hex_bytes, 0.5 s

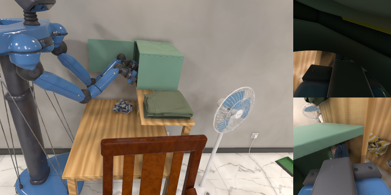R 36 575 1288, 86 50 9, -49 86 -12, 3. L 12 574 1513, 77 59 24, 54 -81 24, 3. Base. Camera 932, 5 47 88, 99 -10 0

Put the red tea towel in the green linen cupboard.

8067FE7D1800800800D2180B8007CD7F380D815D15800800800
